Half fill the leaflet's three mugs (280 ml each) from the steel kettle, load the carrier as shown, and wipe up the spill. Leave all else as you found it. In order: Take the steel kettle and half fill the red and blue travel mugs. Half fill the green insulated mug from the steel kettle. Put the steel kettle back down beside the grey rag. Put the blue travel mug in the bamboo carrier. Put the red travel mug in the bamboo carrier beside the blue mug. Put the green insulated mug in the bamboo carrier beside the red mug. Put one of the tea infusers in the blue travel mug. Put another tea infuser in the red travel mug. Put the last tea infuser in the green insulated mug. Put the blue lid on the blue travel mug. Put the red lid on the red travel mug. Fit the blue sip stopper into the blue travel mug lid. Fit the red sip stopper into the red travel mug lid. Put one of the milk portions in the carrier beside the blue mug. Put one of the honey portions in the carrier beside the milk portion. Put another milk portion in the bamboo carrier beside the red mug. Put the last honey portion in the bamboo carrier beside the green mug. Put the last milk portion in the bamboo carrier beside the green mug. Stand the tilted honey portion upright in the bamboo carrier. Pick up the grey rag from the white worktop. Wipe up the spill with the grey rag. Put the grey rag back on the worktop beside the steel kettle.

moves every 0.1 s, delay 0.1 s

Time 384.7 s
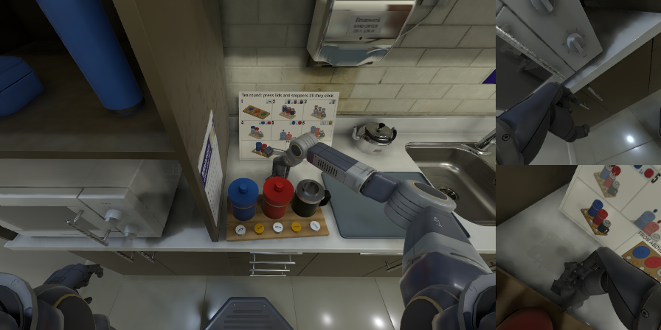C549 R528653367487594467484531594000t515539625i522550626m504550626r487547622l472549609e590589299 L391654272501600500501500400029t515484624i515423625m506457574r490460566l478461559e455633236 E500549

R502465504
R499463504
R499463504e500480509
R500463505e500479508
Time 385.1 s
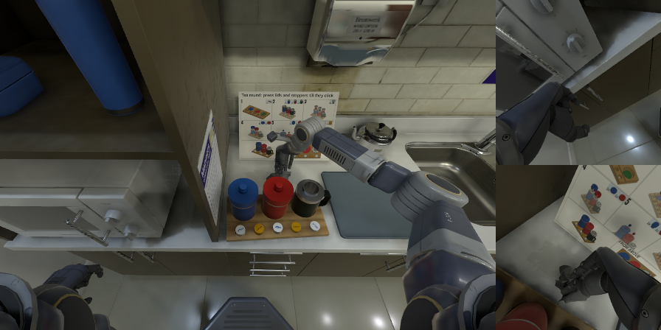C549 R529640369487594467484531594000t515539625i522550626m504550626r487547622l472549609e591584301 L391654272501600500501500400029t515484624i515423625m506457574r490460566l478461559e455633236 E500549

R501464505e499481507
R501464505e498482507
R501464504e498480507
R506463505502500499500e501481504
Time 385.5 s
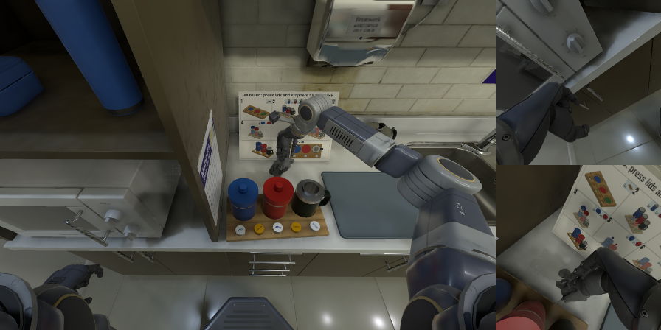C549 R529622372487594467484531594000t515539625i522550626m504550626r487547622l472549609e591573305 L391654272501600500501500400029t515484624i515423625m506457574r490460566l478461559e455633236 E500549

R514464505504500499500e506485499
R529472504507499498500e517489490
R543480503511499497500e527495480
R551487502514499497500e532500473
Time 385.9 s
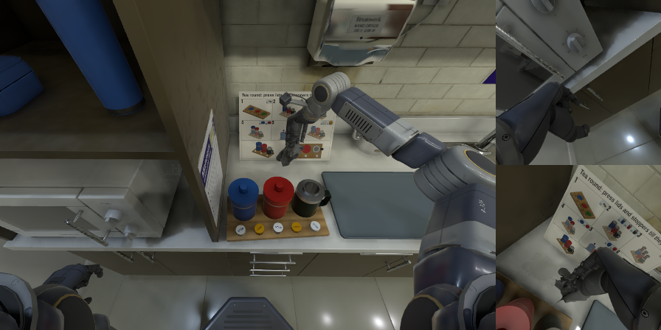C549 R538611375490596475484523596000t515539625i522550626m504550626r487547622l472549609e595568303 L391654271501600500501500400029t515484624i515423625m506457574r490460566l478461559e455633236 E500549

R554491502515499497500
R554493502514500496500
R552492502514500496500
R544493502512499497500e519507472
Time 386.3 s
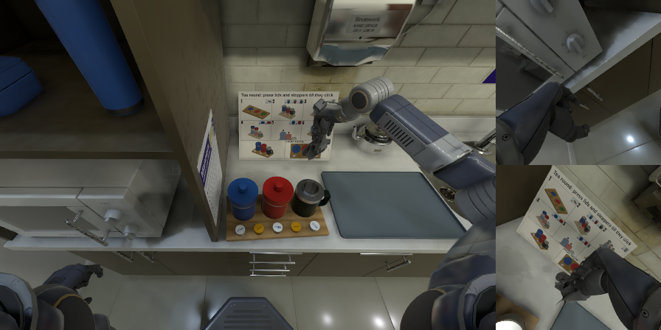C549 R561607377496600497484502599000t515539625i522551626m504550626r487547622l472549609e608570290 L390654272501600500501500400029t515484624i515423625m506457574r490460566l478461559e454633236 E500549

R533495501510499498500e514505477
R518497500
hold
hold
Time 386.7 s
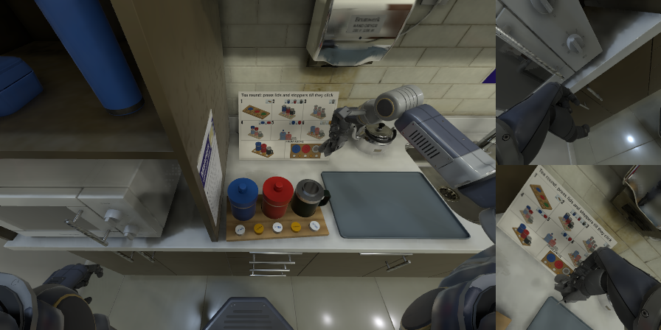C549 R574605379498600508483491598000t515539625i522551626m504550627r487547622l472549609e614573280 L390654272500600500501500400029t515484624i515423625m506457574r490460566l478461559e454633237 E500549

hold
hold
hold
R498500498
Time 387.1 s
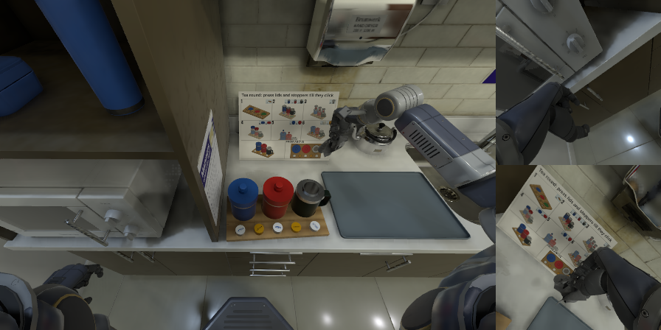C549 R574605378498600508483492598000t515539625i522551626m504550627r487547622l472549609e614573280 L391654272501600500501500400029t515484624i515423625m506457574r490460566l478461559e455633236 E500549

hold
R498499499
hold
R499499499
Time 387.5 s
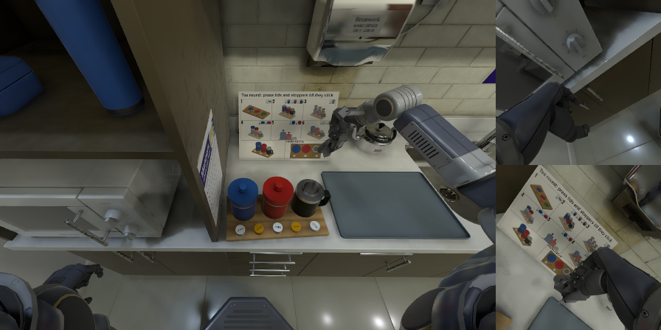C549 R573605378498600508483492598000t515539625i522551626m504550627r487547622l472549609e614573281 L391654272500600500501500400029t515484624i515423625m506457574r490460566l478461559e455633236 E500549

hold
hold
hold
hold
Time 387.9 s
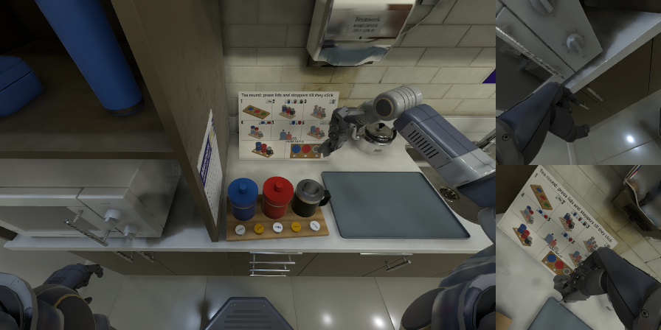C549 R573605378498600508483492598000t515539625i522551626m504550627r487547622l472549609e614573281 L391654272500600500501500400029t515484624i515423625m506457574r490460566l478461559e455633236 E500549

hold
hold
hold
hold
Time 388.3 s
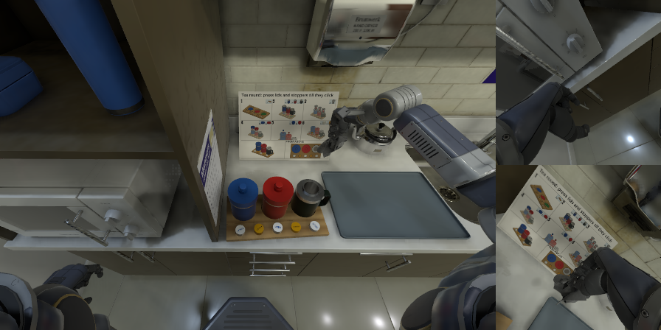C549 R573605378498600508483492598000t515539625i522551626m504550627r487547622l472549609e614573281 L391654272500600500501500400029t515484624i515423625m506457574r490460566l478461559e455633236 E500549

hold
R486503499499498499500
R471508500498495499500
R457513501497493498500
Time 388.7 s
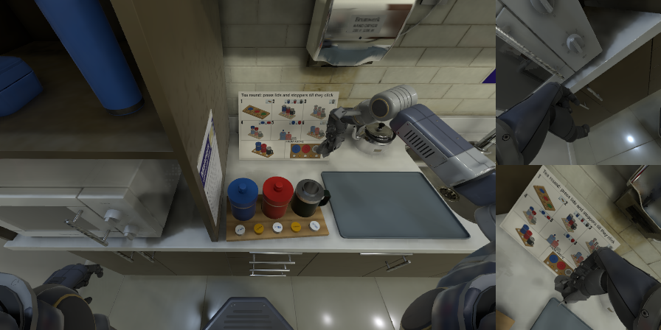C549 R567607379498600507480493598000t515539625i522551626m504550627r487547622l472549609e612573284 L390654272500600500501500400029t515484624i515423625m506457574r490460566l478461559e454633236 E500549

R450515502496492498500e481499526
R446516502496491498500e478497528
R447516501496491499500
R450519501496492499500
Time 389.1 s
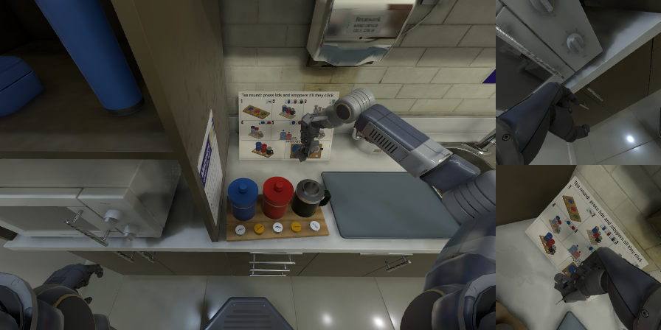C549 R548613379501600501469499595000t515539625i522551626m504550626r487547622l472549609e606573292 L391654272501600500501500400029t515484624i515423625m506457574r490460566l478461559e455633236 E500549

R455523500496493499500
R467529500497494499500e479510514
R480534500499496499500e486511507
R491536499
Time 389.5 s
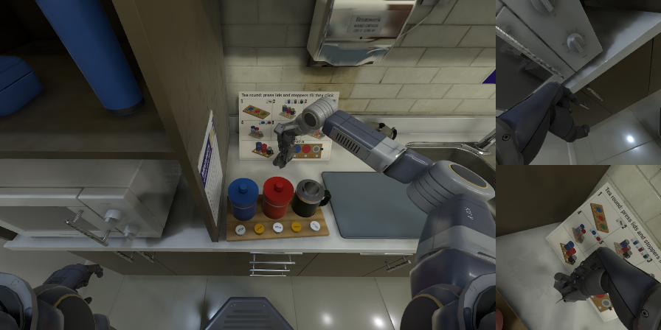C549 R531625380503600496460505591000t515539625i522551626m504550626r487547622l472549609e595576301 L391654271501600500501500400029t515484624i515423625m506457574r490460566l478461559e455633236 E500549

R497536499
R500535499
R500533499
R500531499e495513498
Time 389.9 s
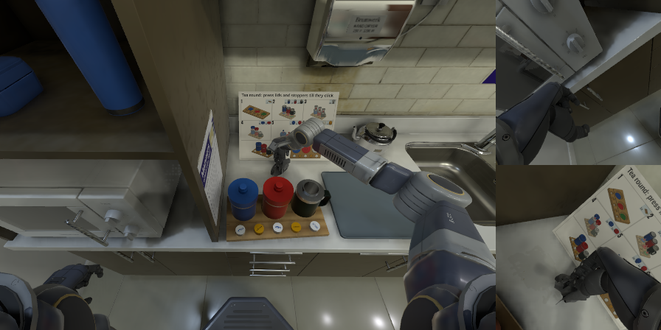C549 R529643380503600496459505591000t515539625i522551626m504550626r487547622l472549609e591586300 L391654272501600500501500400029t515484624i515423625m506457574r490460566l478461559e455633236 E500549

R501529499e495511498
R500525499e494511498
R500520499e494509499
R498516499
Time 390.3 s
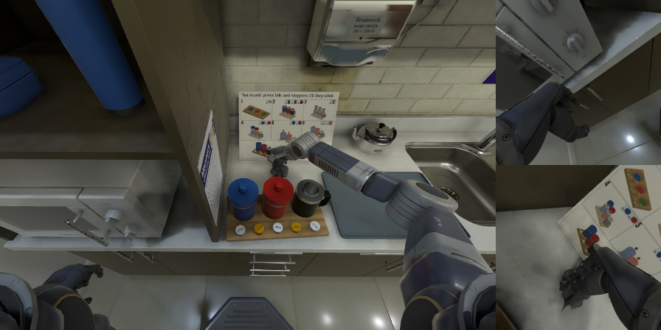C549 R529654380503600496459505591000t515539625i522551626m504550626r487547622l472549609e589590299 L391654272501600500501500400029t515484624i515423625m506457574r490460566l478461559e455633236 E500549

R495513499
R489509499
R484505498
R481505498
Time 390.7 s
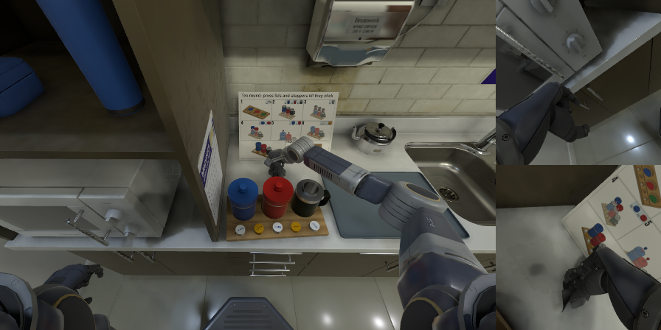C549 R526657381503600496459504591000t515539625i522551626m504550626r487547622l472549609e587592301 L391654272500600500501500400029t515484624i515423625m506457574r490460566l478461559e455633237 E500549

R480505499
R480505498
R480505498
R480505498e487499507
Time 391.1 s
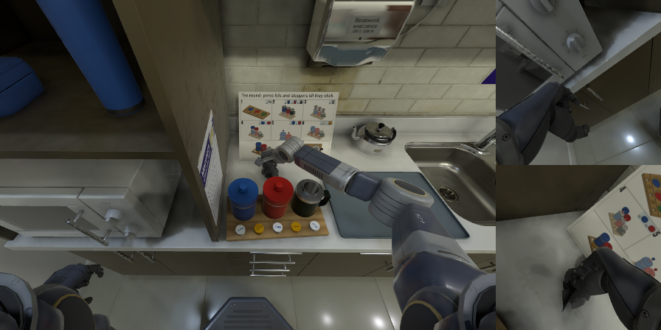C549 R518657381503600496459505591000t515539625i522551626m504550626r487547622l472549609e582592303 L391654272501600500501500400029t515484624i515423625m506457574r490460566l478461559e455633237 E500549

R480505497e487499507
R480505497e487500506
R480505498
R480505498
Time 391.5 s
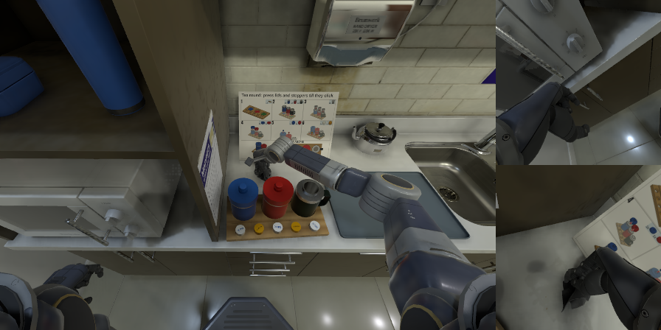C549 R510657381503600496459505591000t515539625i522551626m504550626r487547622l472549609e577591306 L391654272500600500501500400029t515484624i515423625m506457574r490460566l478461559e455633237 E500549

R480505498
R480505497
R480505497
R480505496
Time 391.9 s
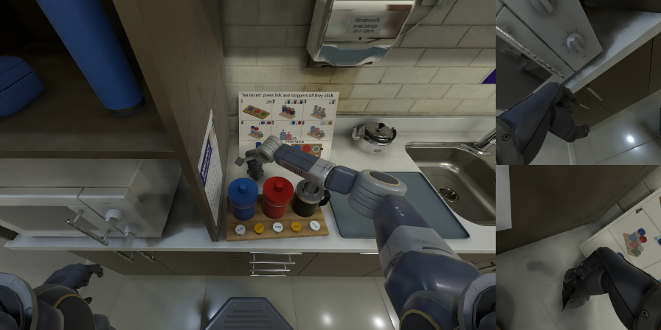C549 R501657381503600496459505591000t515539625i522551626m504550626r487547622l472549609e569591309 L391654272500600500501500400029t515484624i515423625m506457574r490460566l478461559e455633237 E500549

R482505494
R489505489
R497505485
R507505486e512502496
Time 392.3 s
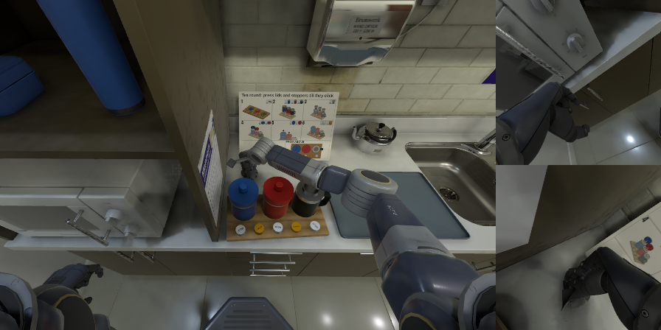C549 R497657379503600497459504591000t515539625i522551626m504550626r487547622l472549609e567591309 L391654272501600500501500400029t515484624i515423625m506457574r490460566l478461559e455633236 E500549

R515505490
R520505494
R522505497
R523505498
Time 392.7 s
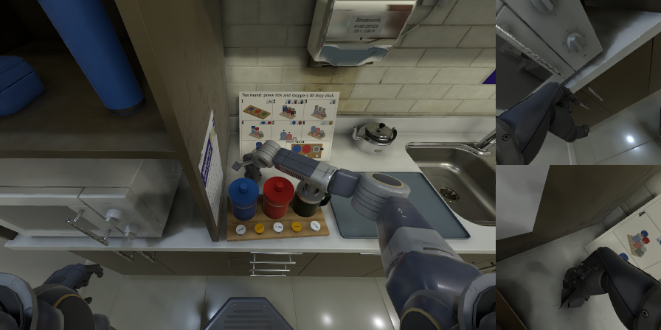C549 R502657376502600497459504591000t515539625i522551626m504550626r487547622l472549609e573591307 L391654272501600500501500400029t515484624i515423625m506457574r490460566l478461559e455633237 E500549

R523505498
R522505498
R522505498
R523505498e513499494
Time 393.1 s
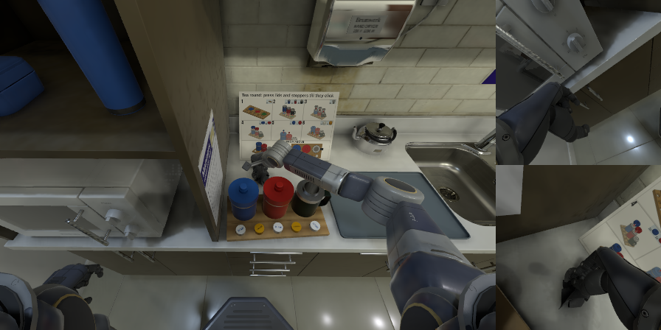C549 R511657376502600497459504591000t515539625i522551626m504550626r487547622l472549609e580592304 L391654272501600500501500400029t515484624i515423625m506457574r490460566l478461559e455633237 E500549

R523505498
R523505499
R522505498
R522505498
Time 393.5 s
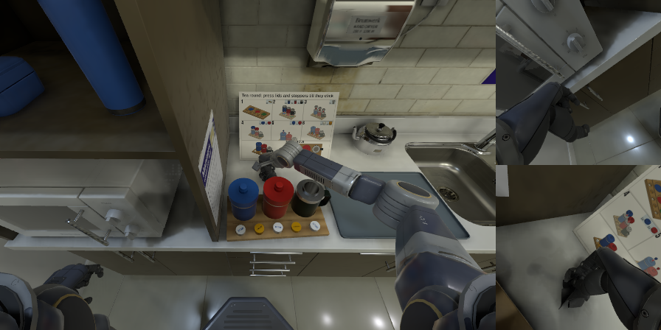C549 R518657376502600497459504591000t515539625i522551626m504550626r487547622l472549609e584592302 L391654272501600500501500400029t515484624i515423625m506457574r490460566l478461559e455633237 E500549

R522505498499500500500
R523505498
R522505496498500502500
R517506490496500507500e514504488
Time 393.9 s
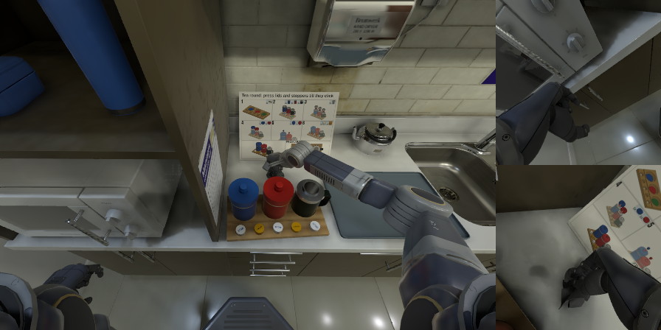C549 R527657376500600496459504591000t515539625i522551626m504550626r487547622l472549609e591593297 L391654272501600500501500400029t515484624i515423625m506457574r490460566l478461559e455633237 E500549

R510506486494501511500
R500506487494501510500
R490506490495500506500
R483506493497500503500
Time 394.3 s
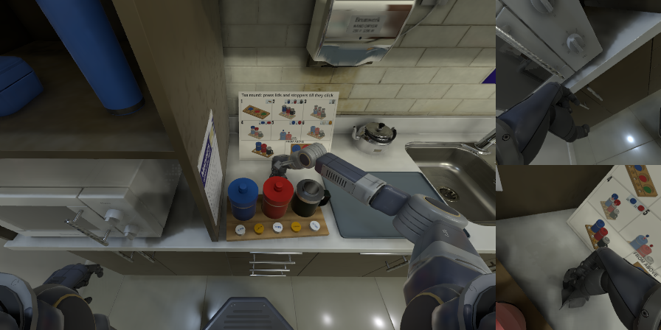C549 R527656372488599490459504591000t515539625i522551626m504549626r487547622l472549609e594594294 L391654272500600500501500400029t515484624i515423625m506457574r490460566l478461559e455633237 E500549

R479506495
R478506497
R479506498
R480506497
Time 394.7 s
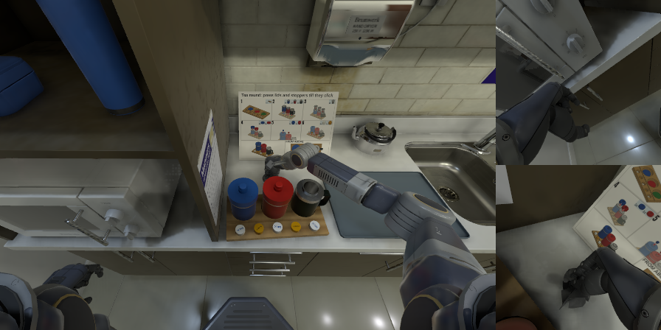C549 R519656372487599489459505591000t515539625i522551626m504549626r487546622l472549609e589595297 L391654272501600500501500400029t515484624i515423625m506457574r490460566l478461559e455633237 E500549

R480506497
R479506497e488500508
R480506497e488499508
R480506497
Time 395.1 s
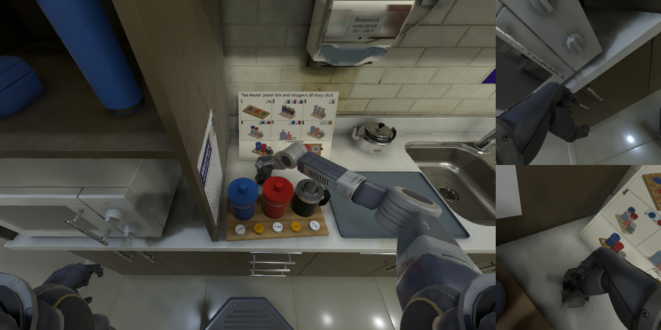C549 R511657372487598489459505591000t515539625i522551626m504549626r487546622l472549609e585595300 L391654272500600500501500400029t515484624i515423625m506457574r490460566l478461559e455633237 E500549

R480506497
R480506497
R480506497
R479507497
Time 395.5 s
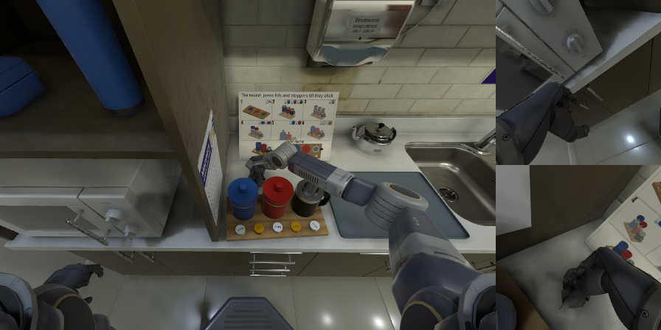C549 R504657372487598489459505591000t515539625i522551626m504549626r487546622l472549609e581595302 L391654272501600500501500400029t515484624i515423625m506457574r490460566l478461559e455633237 E500549

R479506496498500500500
R483506491495500498500
R490507487492500497500
R500507486492500497500
